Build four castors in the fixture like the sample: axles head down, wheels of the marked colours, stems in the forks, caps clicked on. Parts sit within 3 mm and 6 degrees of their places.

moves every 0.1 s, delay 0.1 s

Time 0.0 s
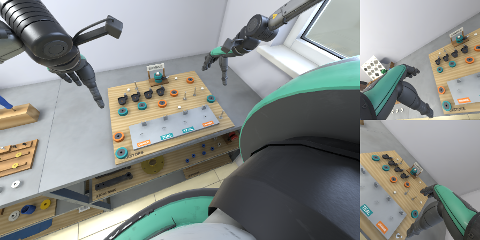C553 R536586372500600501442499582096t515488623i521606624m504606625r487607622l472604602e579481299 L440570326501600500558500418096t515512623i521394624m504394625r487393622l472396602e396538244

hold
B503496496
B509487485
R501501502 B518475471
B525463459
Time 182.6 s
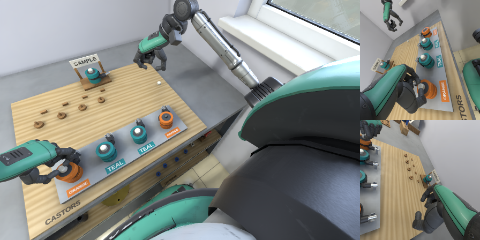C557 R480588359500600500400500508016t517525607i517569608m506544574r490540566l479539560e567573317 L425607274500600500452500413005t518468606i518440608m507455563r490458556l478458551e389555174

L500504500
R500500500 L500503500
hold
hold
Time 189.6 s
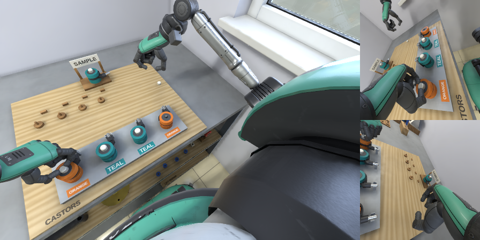C557 R480588359500600500400500508016t517525607i517569608m506544574r490540566l479539560e567573317 L425608275500600500451500413004t518467606i518440608m507456564r490458557l478459552e389556174

R501501508500504500500 L500502500t500501500i500501500m500501500r501500501
R503505519500507500500 Li500499500
R504510527500510500500 L500499499t500502500i500498500
R505521532500513500500 L500494499t500503501i500497500
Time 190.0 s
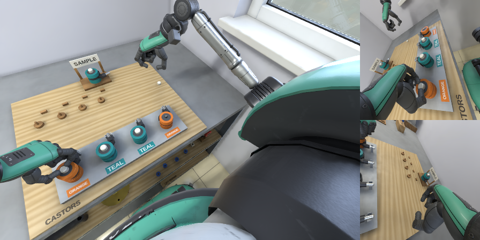C557 R481589363500600500401500514016t517525607i517569608m506544574r490540566l479539560e567573317 L425608275500600500451500413005t518468607i518440608m507456563r491458557l478459551e389556174

R505532532500513500500 L500488500t500504501i500497500
R504540527500511500500 L499477504500498500500t499506501i499493500m500500504r500502502l500500502
R504543521501509500500 L497468510500496500500t500504500m500500506r499501504l500501503
R503544514501506500500 L494464521500493500500t500502499i499496499m500500506l501503504
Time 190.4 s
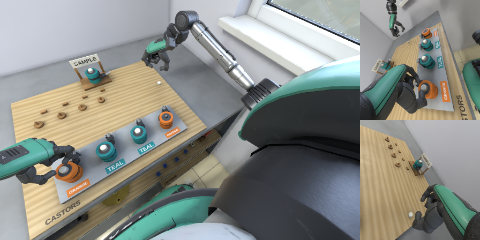C557 R482599375500600499404500529016t517525607i517569608m506544574r490540566l479539560e565575316 L425605275500600500451500413010t518472607i518437608m507457563r491458557l478459551e389554174

R502541508501504500500 L490467532499489500500m499500506r499500503l500501505
R500532504 L488476537499487500500m499500505r500499504
R500522502 L489485536500488500500
R500511501 L492493527501491501500r500500502l500500502
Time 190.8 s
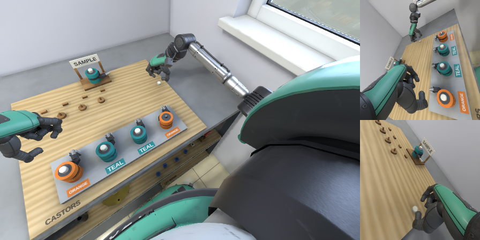C557 R483618380500600499407500537016t517525607i517569608m506544574r490540566l479539560e564579313 L421590287501600499465500406015t517475607i517432607m506457572r490459562l478461557e387559187

R500505500 L495497516501494501500r500500502
R500501499 L498499507m500500501
Lr500501501l501500501
Lr500501501
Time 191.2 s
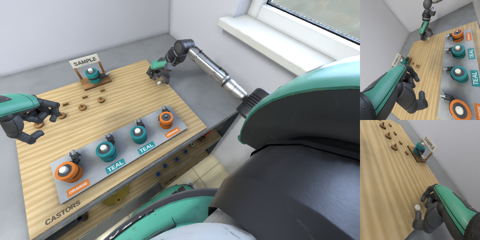C557 R483621380500600500407500537016t517525607i517569608m506544574r490540566l479539560e563580313 L419588295500600500474500403016t517475607i517432607m506457573r490459565l478461559e388561195

hold
hold
R500503500t501505500i501495500
R501506500
R500507500i501495500
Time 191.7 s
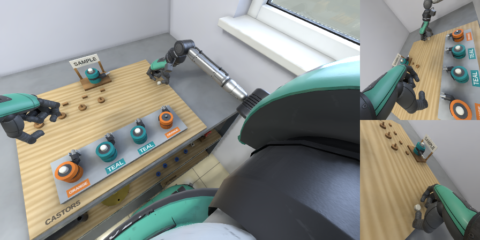C557 R483622380500600500407500537013t517527607i517567608m506544574r490540566l479539560e563580313 L419588295500600500474500403016t517475606i517432607m506457574r490460566l479461560e388561195

R500506500i500495500
Rt500501500i500495500
Rt500501500i501495500
R500500500t500503500i501495500
